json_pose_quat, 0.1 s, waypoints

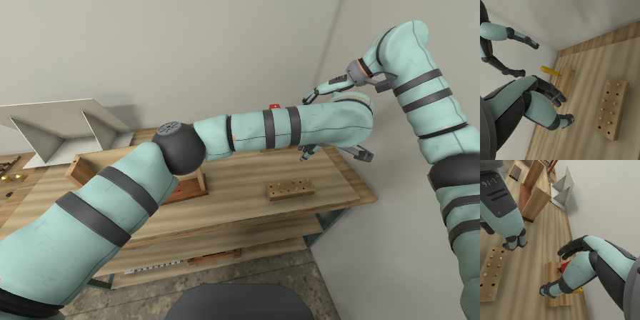R 558 -238 314, 0 0 -100, 42 91 0, 62, tips 12 2 105, 18 76 105, 4 77 105. L 460 -185 247, 7 21 -98, -95 31 0, 25, tips 13 -20 104, 18 -58 105, 4 -58 105. Base. Head 0 42. Camera 117 -3 580, 69 0 -73, 0 -100 0
{"right": {"position": [0.558, -0.238, 0.314], "rotation": [0.001, -0.214, -0.977, 0.001], "gripper": 0.062, "thumb": [0.012, 0.002, 0.105], "index": [0.018, 0.076, 0.105], "middle": [0.004, 0.077, 0.105]}, "left": {"position": [0.460, -0.185, 0.247], "rotation": [0.091, -0.582, 0.805, 0.065], "gripper": 0.025, "thumb": [0.013, -0.020, 0.104], "index": [0.018, -0.058, 0.105], "middle": [0.004, -0.058, 0.105]}, "base": [0.000, 0.000, 0.000], "head": [-0.001, 0.732]}

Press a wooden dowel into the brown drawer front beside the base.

{"right": {"position": [0.559, -0.238, 0.313], "rotation": [-0.001, -0.215, -0.977, 0.000], "thumb": [0.012, 0.001, 0.105], "index": [0.018, 0.077, 0.105]}, "left": {"position": [0.462, -0.185, 0.205], "rotation": [0.095, -0.524, 0.844, 0.059], "gripper": 0.019, "thumb": [0.013, -0.024, 0.104], "index": [0.018, -0.055, 0.105], "middle": [0.004, -0.054, 0.105]}, "base": [0.000, -0.001, -0.001], "head": [0.002, 0.732]}
